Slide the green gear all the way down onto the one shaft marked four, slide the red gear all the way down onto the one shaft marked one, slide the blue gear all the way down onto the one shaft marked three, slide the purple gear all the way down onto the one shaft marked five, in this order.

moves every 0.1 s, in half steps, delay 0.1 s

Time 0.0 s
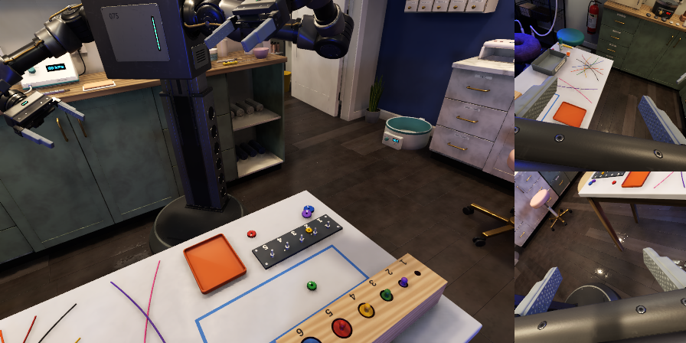C532 R367573427584553488471525408110e270550482 L484522394433541438433503574110e556531479

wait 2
L499502498
L498506494503498501500
L497510490505496503500
L498516486505496503500e497504490
L497518484508494504500e493512485
L498524480508492504500e493510484
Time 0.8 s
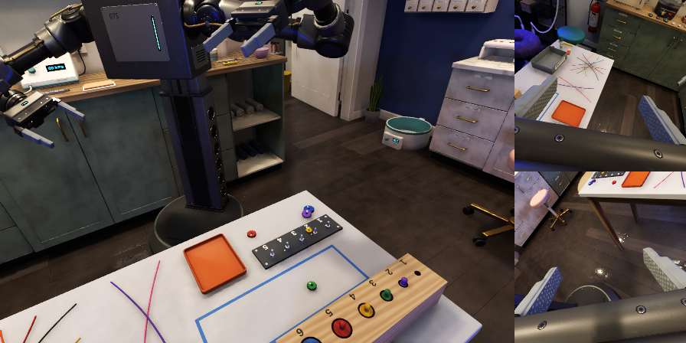C532 R367573427584553488471525408110e270550482 L484524393434542437431500573110e556531478

L494528477510492505500e496504487
L494534475512490505500e495504485
L493536473512490505500e495502485
L495540470514488504500e494504483
L495546470514486504500e491506478
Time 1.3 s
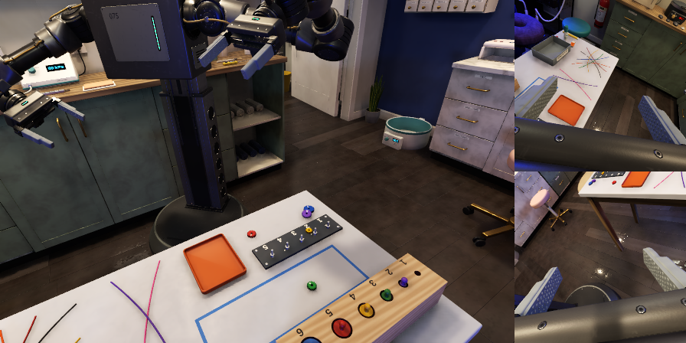C532 R367573427584553488471525408110e270550482 L482531386437545437426491567110e554532474

L494548468516486503500e490506476
L494556468516486503500e491504478
L496558468516484503500e491502478
L496560470517482501500e490500476
L499562471516482499500e489498474
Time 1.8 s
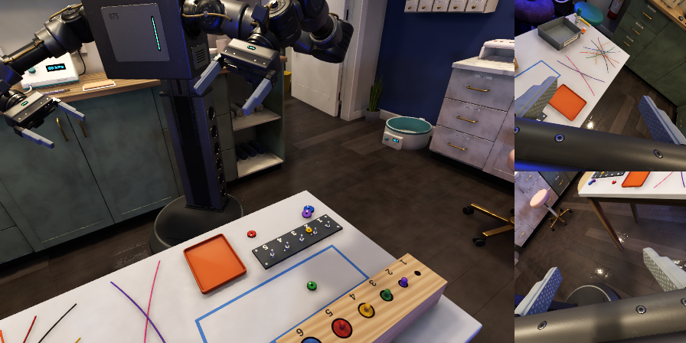C532 R367573427584553488471525408110e270550482 L481545378444552436419480555110e552533469

L502564474516482497500e490498476
L506568475516480497500e491498478
L509566476515478495500e490492476
L512566479515478493500e490490476
L518562484514478491500e490486476
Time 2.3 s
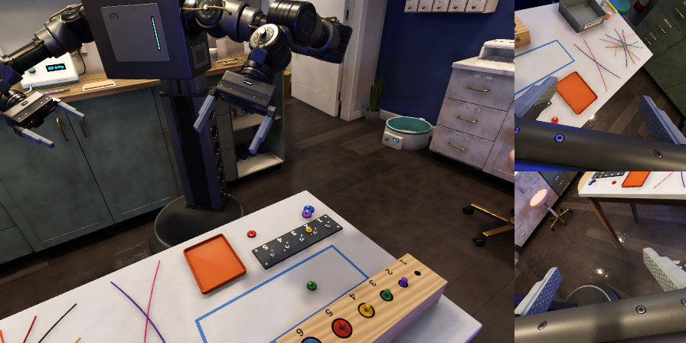C532 R367573427584553488471525408110e270550482 L482562371456563436410475536110e549532462

L523564486511478490500e491490480
L527560487510480491500e493490484
L532558489509480489500e493490484
L535552491509478489500e492486482
L538548494506480487500e493488485
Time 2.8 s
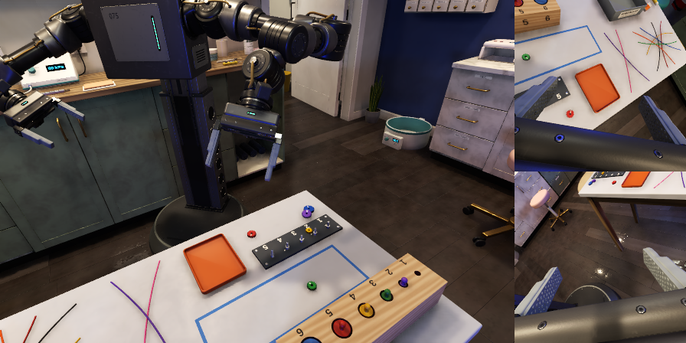C532 R367573427584553488471525408110e270550482 L488578367474572436403480516110e547530457

L539542496505482488500e494484487
L541538497505482488500e497490490
L541532497505482488500e494490487
L540530500503484489500e495490491
L538524500501486489500e498488494
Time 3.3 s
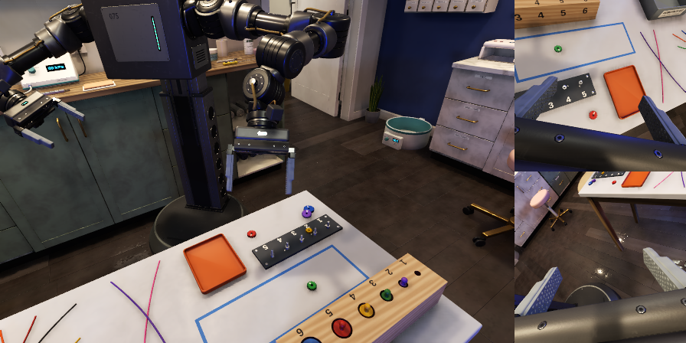C532 R367573427584553488471525408110e270550482 L498589365493577437401490499110e546527454

L536520501501488489500e498490494
L532516500501488491500e498490492
L526512502502490493500e498492494
L520508502500492494500e499496496
L515506501e497496499
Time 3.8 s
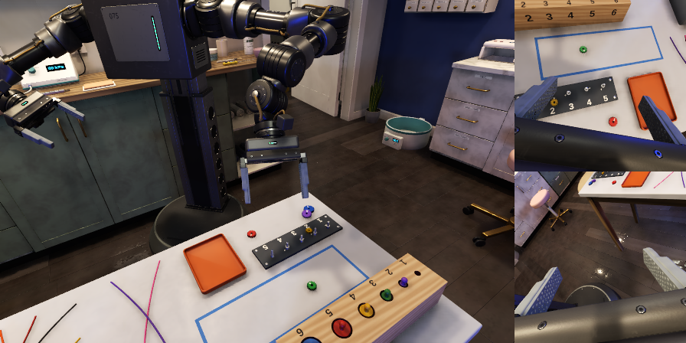C532 R367573427584553488471525408110e270550482 L507594365506578438401498488110e545524453

L509504501499498498500
hold
hold
hold
L504504492502502499460
L508510480504504499460
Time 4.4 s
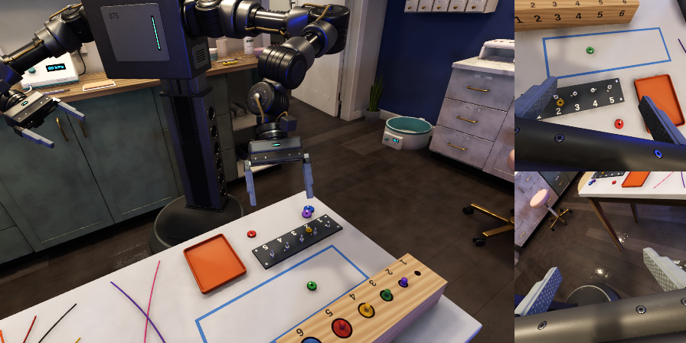C532 R367573427584553488471525408110e270550482 L509595366509578438401500486110e545523453

L516524459506506500460
L523536440509508501460
L528544430511508501460
L531546427511510501460
L531546427509510501472
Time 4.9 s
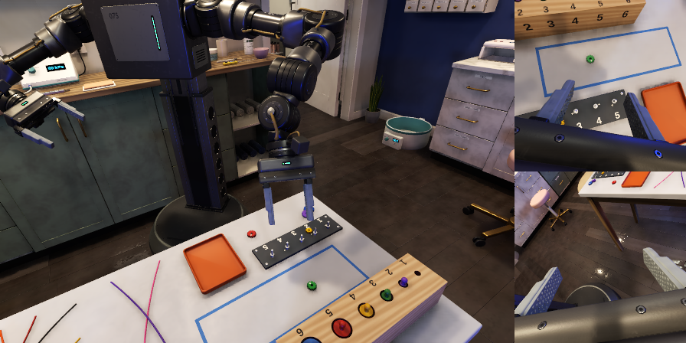C532 R367573427584553488471525408110e270550482 L514602354505582442400500491060e540527446

L530546429509510501500
L526546437508510499500
L521546447508510499500
L514538464508506498500
L506528481506504498500
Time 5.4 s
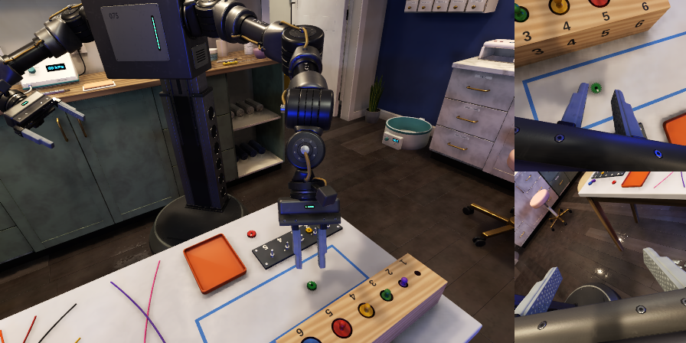C532 R367573427584553488471525408110e270550482 L521614337499586449400500501032e524533431

L502514493
L502508499
hold
hold
hold
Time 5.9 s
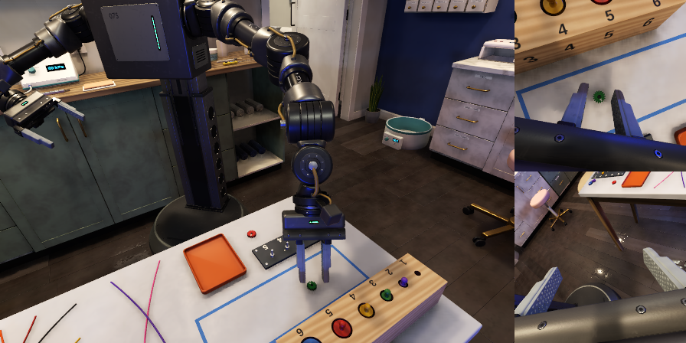C532 R367573427584553488471525408110e270550482 L522618335499588452400500502032e517536426

hold
L500506500500502500500
L498516501
L497522499
L497522499
L498518501
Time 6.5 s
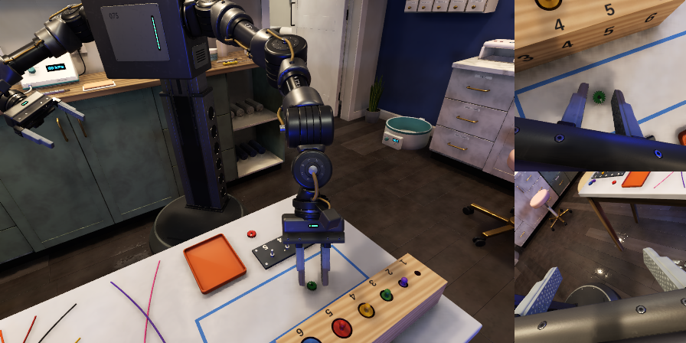C532 R367573427584553488471525408110e270550482 L521621334499588452400500503032e515538425

L501512502
hold
hold
L500498500500500500468
hold
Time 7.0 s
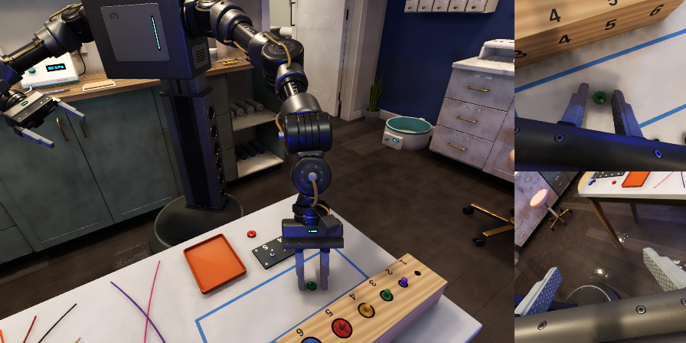C532 R367573427584553488471525408110e270550482 L521624335499588452400500503032e514539425

hold
L500500500
hold
hold
L500484500500496500500
L500468500500492500500
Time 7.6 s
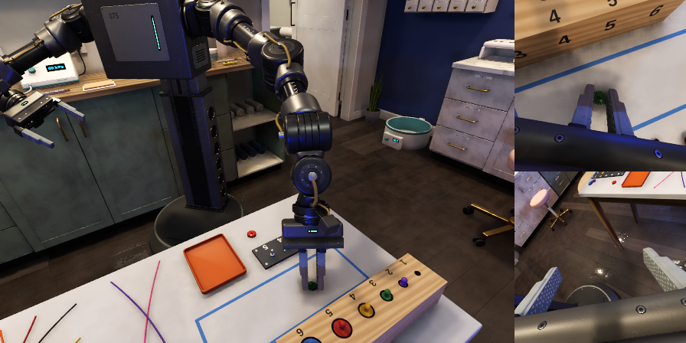C532 R367573427584553488471525408110e270550482 L521623335499588452400500503018e514539425

L499456504500482500500
L497458511500470500500
L495466516500464500500
L494480521500462500500
L493492523500460500500
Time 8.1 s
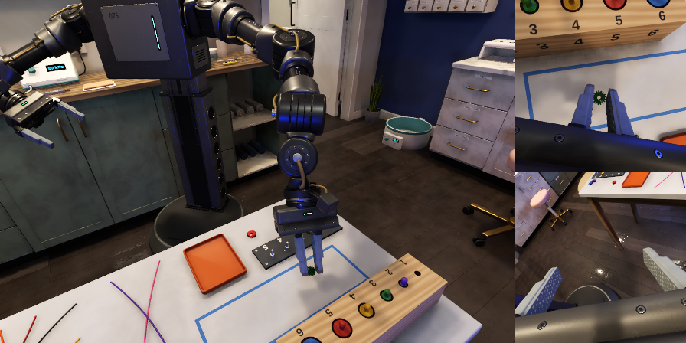C532 R367573427584553488471525408110e270550482 L520614338511587453403500477018e521534429

L492498526500460500500
L492500526500460500500
L492500526502462499500
L492500526502462499500
L490502526500460500500
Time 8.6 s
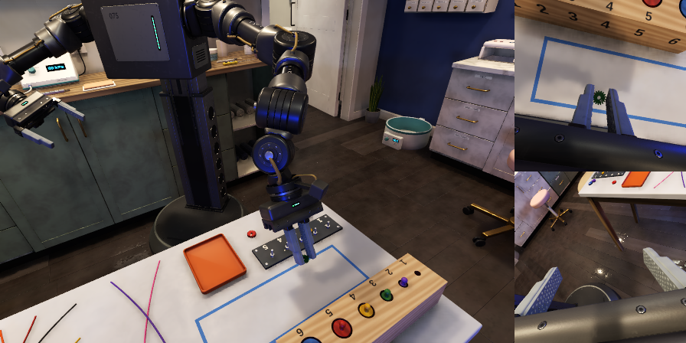C532 R367573427584553488471525408110e270550482 L518613344526587459415500448018e520535429

L492502528500460500500
L492500528500462500500
L492498528500460500500
L490500528502460499500
L490500526502460499500
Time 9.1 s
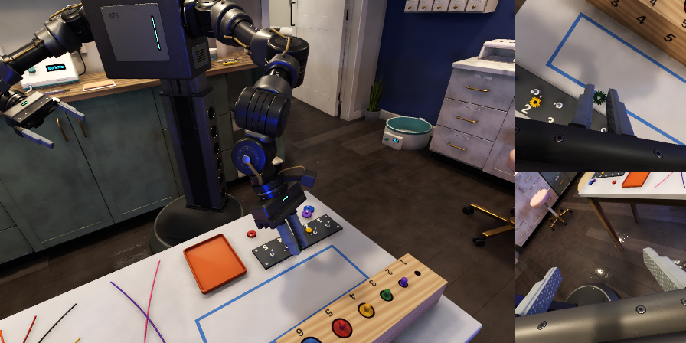C532 R367573427584553488471525408110e270550482 L516613351538587470438500421018e516537426

L490500526502462499500
L490500528500462500500
L490502526500460500500e462496479
L491506524502460499500e456482474
L492506521502462499500e456476474
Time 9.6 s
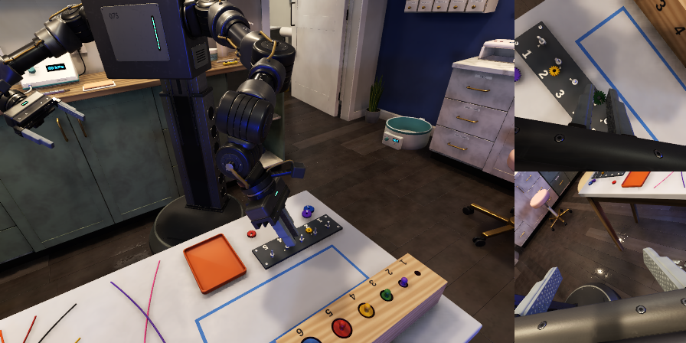C532 R367573427584553488471525408110e270550482 L514614358546588485469500405018e507538421

L496506514500470500500e462484479
L499506509500478500500e468494485
L501506504500486500500
hold
L500502500
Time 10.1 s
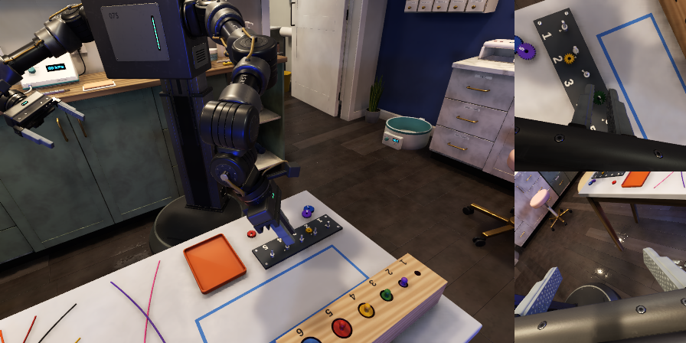C532 R367573427584553488471525408110e270550482 L513616360548587495490500400018e498534416

hold
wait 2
L498504501500498500500
L498506501
L498508501500498500500
L500508500
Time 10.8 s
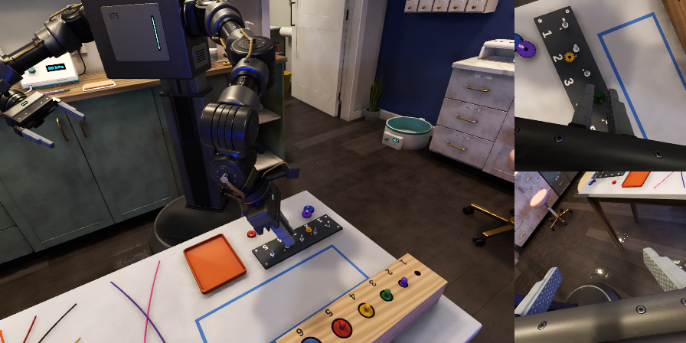C532 R367573427584553488471525408110e270550482 L513616360548587496491500400018e497535416

L500508500
L500508500
hold
R500500500
hold
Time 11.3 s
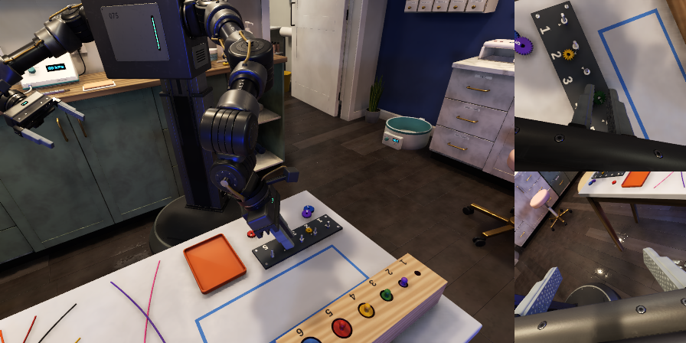C532 R367573427584553488471525408110e270550482 L513618360548587496491500400018e496536416

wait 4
L503498501
hold
hold
hold
L501504502
L501508502
L503510501
L503510501
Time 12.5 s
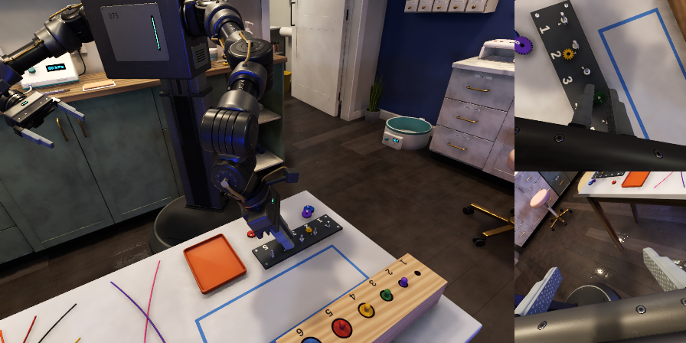C532 R367573427584553488471525408110e270550482 L513619360548587496491500400018e496536416

hold
L503504501
hold
hold
hold
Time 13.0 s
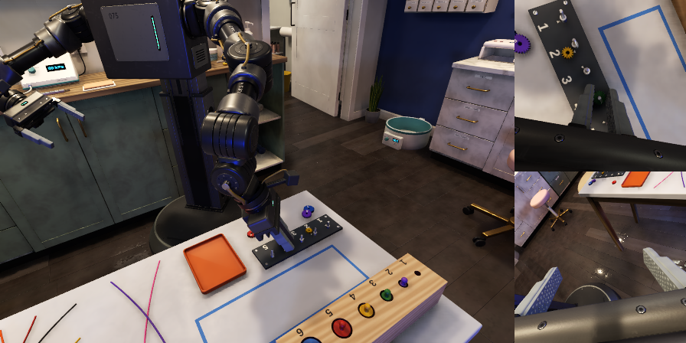C532 R367573427584553488471525408110e270550482 L513620360548588496491500400018e495537416

L503502501500500500510
L503502501500500500507
hold
hold
hold
L498498501
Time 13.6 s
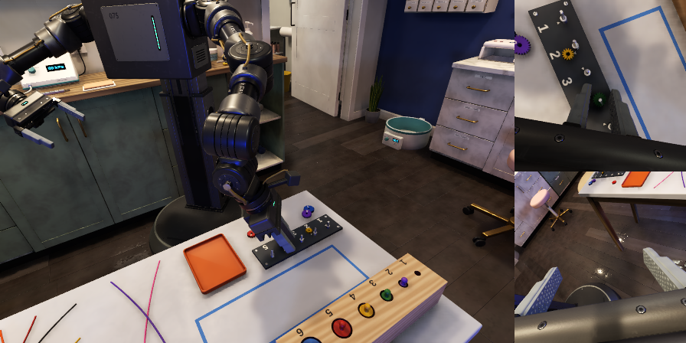C532 R367573427584553488471525408110e270550482 L513620360548588496491500400025e495537416

hold
hold
hold
L500500500
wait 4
L498500501
hold
hold
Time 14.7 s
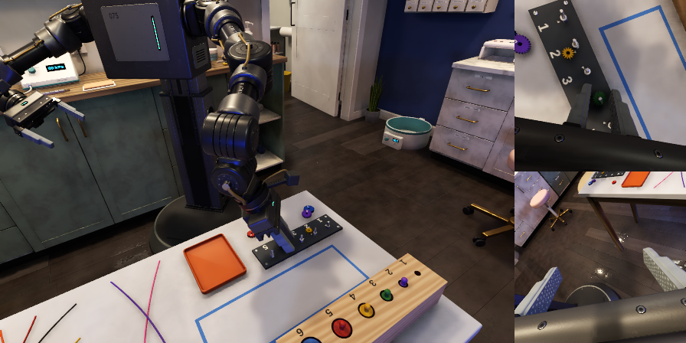C532 R367573427584553488471525408110e270550482 L513620360548588496491500400025e495537416

L500500500
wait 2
L500488500
L496476501500498500500
L485468507501496502500e504468494
L468470519499494504510e508448491
L447476536501494504500e503438489
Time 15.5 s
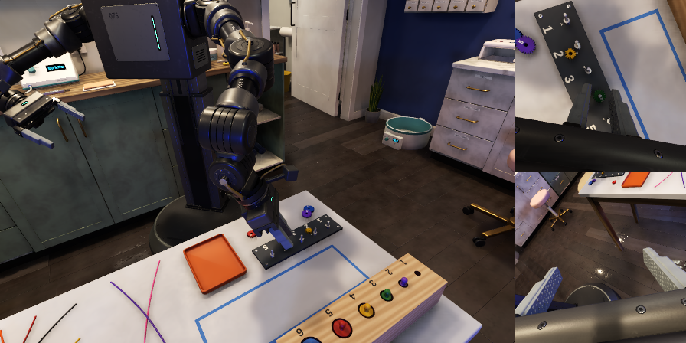C532 R367573427584553488471525408110e270550482 L512617361548588496492500400025e496534416

L430488550501494504500e497448490
L426500551501492504500e486468490
L435510544502492506500e485486492
L457518529e485500494
L476522516501496504500e485502494
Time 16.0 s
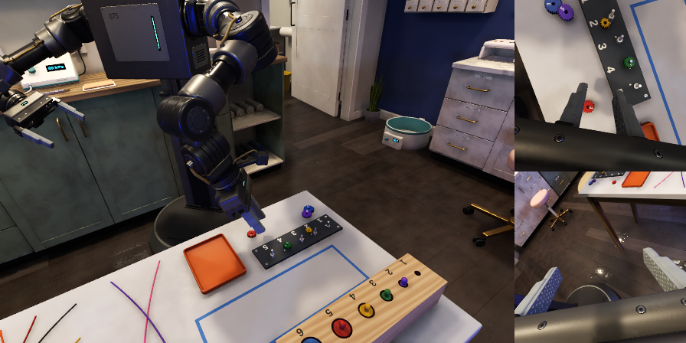C532 R367573427584553488471525408110e270550482 L496614371545589499498499400035e495524413

L490518508e491504497
L494510502e490500495
hold
L500500500
hold
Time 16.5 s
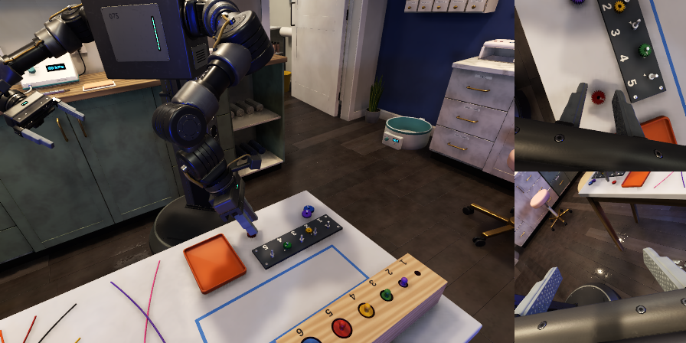C532 R367573427584553488471525408110e270550482 L493618373544590500500500400035e493524413

hold
hold
L500508500
L497516499e489502497
L498522501e486504496
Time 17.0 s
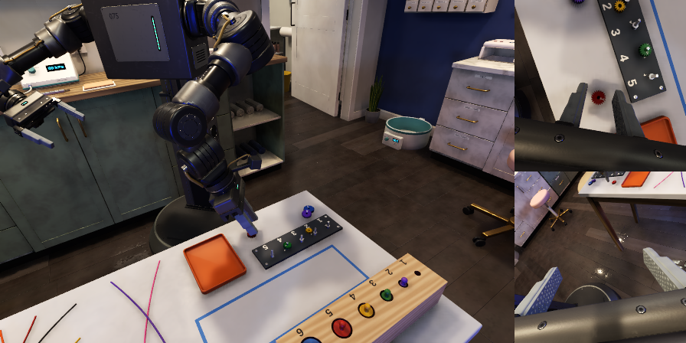C532 R367573427584553488471525408110e270550482 L493619373543590500500500400035e493524413

L498522501e486506496
L500518500
L500510500
hold
L500502500
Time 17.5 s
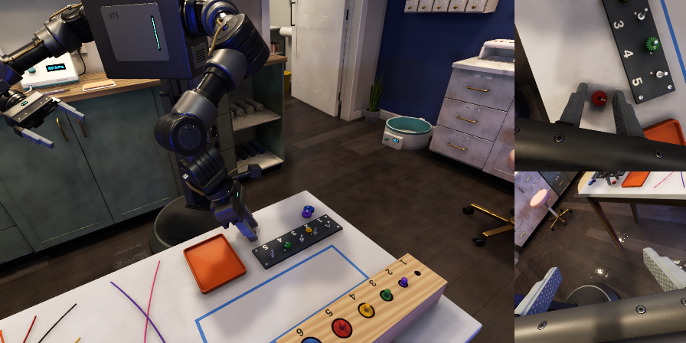C532 R367573427584553488471525408110e270550482 L492623373543590500500500400035e490525412

hold
L500500500500500500465
hold
hold
hold
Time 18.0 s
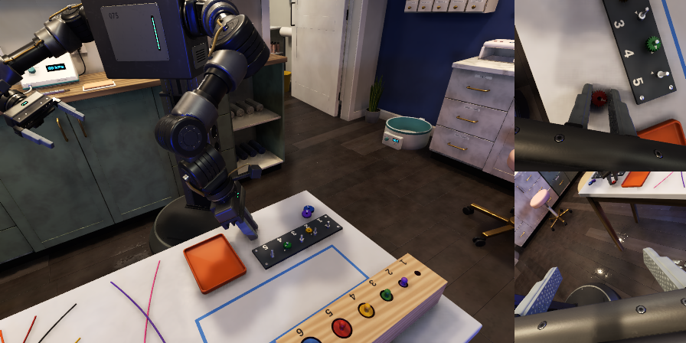C532 R367573427584553488471525408110e270550482 L492624373543590500500500400021e490526412

hold
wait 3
L500482500500502500500
L500466500500506500500
L504456499500518500500
L508458499500530500500
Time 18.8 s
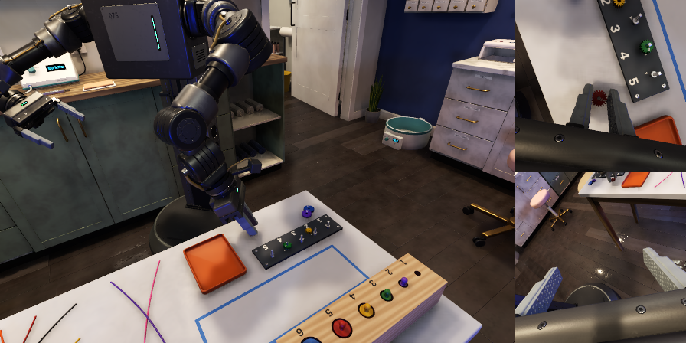C532 R367573427584553488471525408110e270550482 L492619373543590499497500400021e492523412

L517468501500538500500
L523482499500538500500
L527492498500538500500
L527498500500540500500
L527500500500540500500
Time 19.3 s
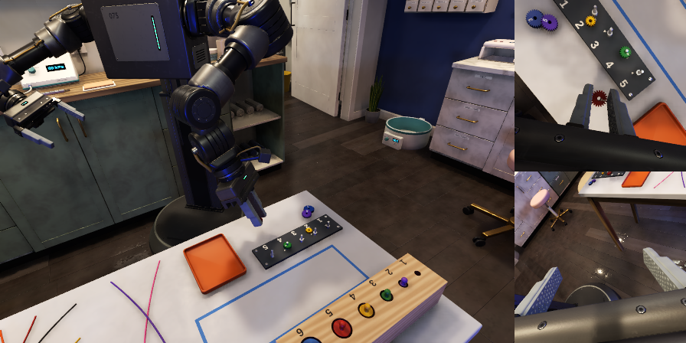C532 R367573427584553488471525408110e270550482 L498613373541590485464500407021e503516416

L527500500500540500500
L527500500500540500500
L528500501500540500500e560502537
L527500500500540500500
L527500500500538500500
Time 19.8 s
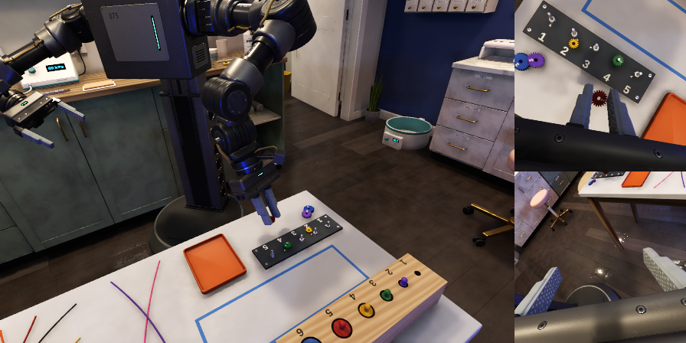C532 R367573427584553488471525408110e270550482 L505614373532590470431501428021e520515426

L527498500501538502500
L527498500501540502500e562508549
L528500501498540501500
L528500501498540501500
L525500500500540500500
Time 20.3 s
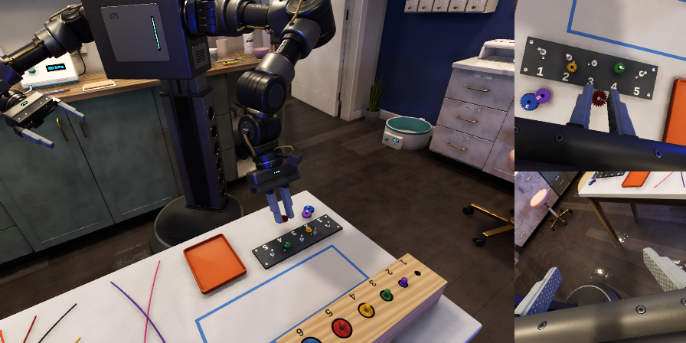C532 R367573427584553488471525408110e270550482 L512614373521590462412500453021e532516435

L525500500500540500500
L526500502500540500500
L526498502500540500500
L526498502501540502500
L525500500499540503500
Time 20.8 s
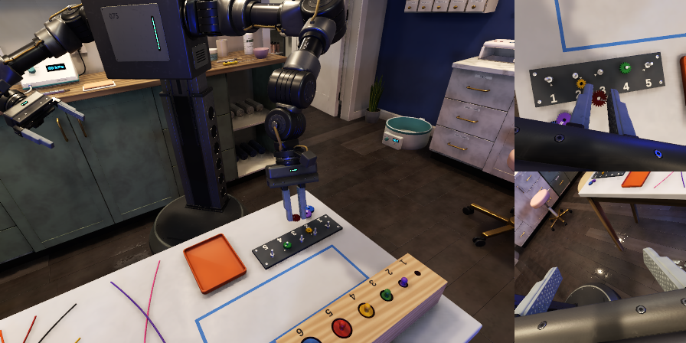C532 R367573427584553488471525408110e270550482 L518613373506590457401501487021e541516445

L521500501498536501500
L515500501500530500500
L511498501500520500500
L506498500500510500500
hold
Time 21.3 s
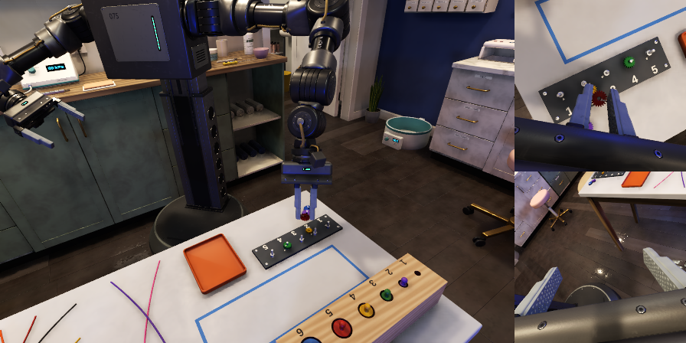C532 R367573427584553488471525408110e270550482 L523613373494590457401500512021e545517451

hold
hold
L503500501500506500500
L504500501500514500500
L513500502500524500500
L520500502500530500500
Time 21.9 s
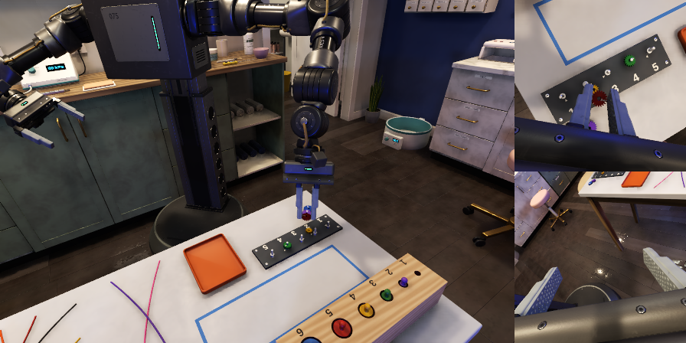C532 R367573427584553488471525408110e270550482 L523613373492590457402500518021e546517452

L524500503500534500500
L524500503500534500500
L524500503500534500500
L526500502500534500500
L526500502500534500500
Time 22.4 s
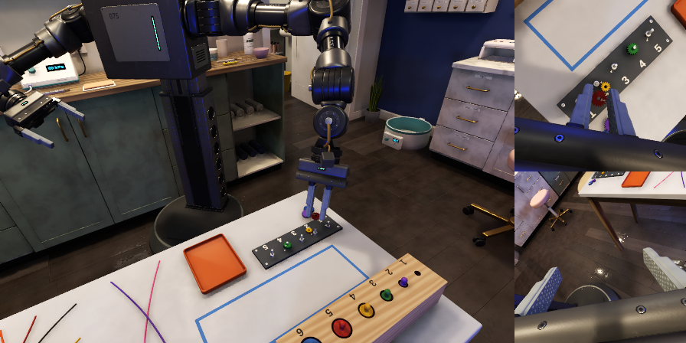C532 R367573427584553488471525408110e270550482 L529613374480590462411500545021e547517453

L524502503500534500500e494512489
L520504502500534500500
L516508503500532500500
L511508501500526500500
L507510502500520500500
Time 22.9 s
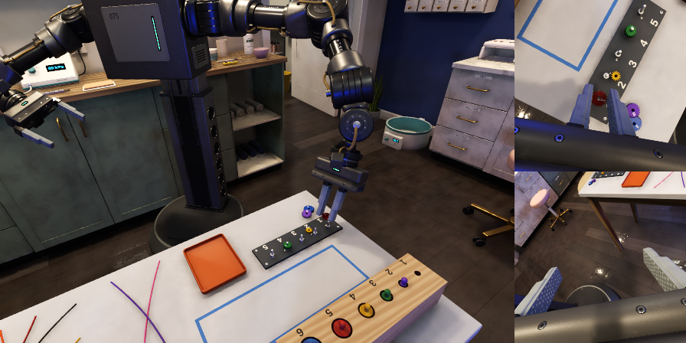C532 R367573427584553488471525408110e270550482 L535614374469590469429500570021e544519450

L500506500500512500500
L500504500
hold
hold
hold
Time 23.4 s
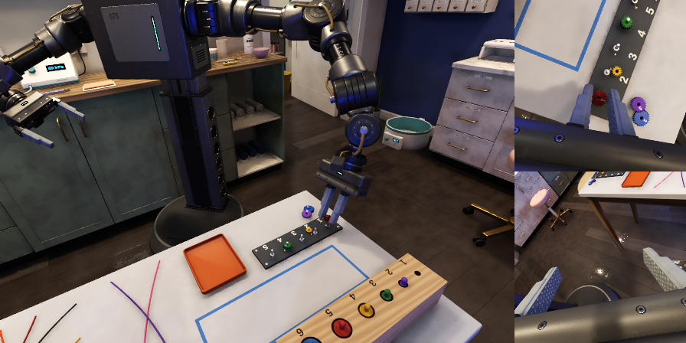C532 R367573427584553488471525408110e270550482 L535616374467590472436500577021e543520448

L500502500
L501506502
L501508502
L500508500
L500508500
L500508500
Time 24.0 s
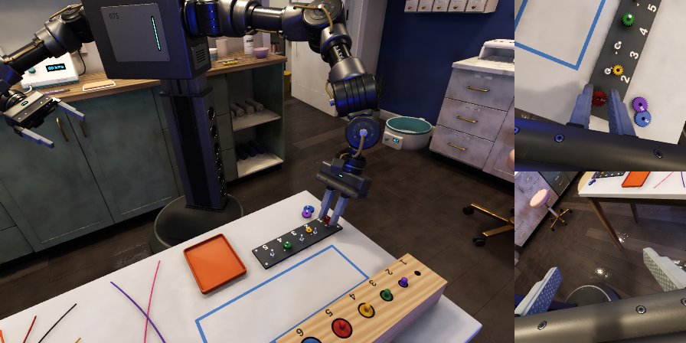C532 R367573427584553488471525408110e270550482 L536618374467590472436500576021e542521447

hold
L501504502
hold
hold
hold
L500504500
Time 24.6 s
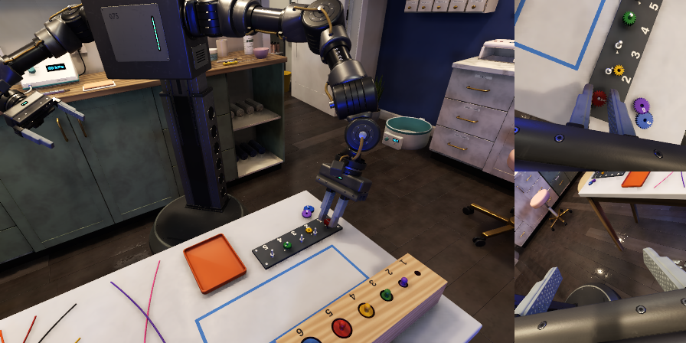C532 R367573427584553488471525408110e270550482 L536619374467590472436500576021e542521447

L500508500
L501510502
L501508502
L501506502
hold
